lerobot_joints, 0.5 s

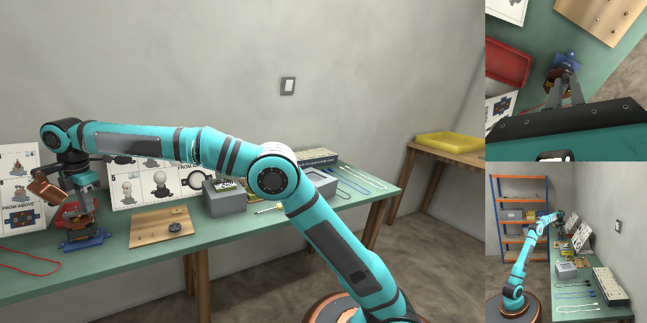R joints -38 36 53 0 91 -71, 796 578 123, 0 0 -100, -94 -33 0, 15. Camera 63 644 521, 66 -65 -39, -69 -72 2
{"j1.pos": -38.2, "j2.pos": 35.7, "j3.pos": 53.1, "j4.pos": -0.2, "j5.pos": 91.0, "j6.pos": -71.3, "grip.pos": 14}

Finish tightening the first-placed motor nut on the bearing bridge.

{"j1.pos": -38.1, "j2.pos": 35.7, "j3.pos": 53.1, "j4.pos": 0.3, "j5.pos": 90.9, "j6.pos": -70.9, "grip.pos": 0}
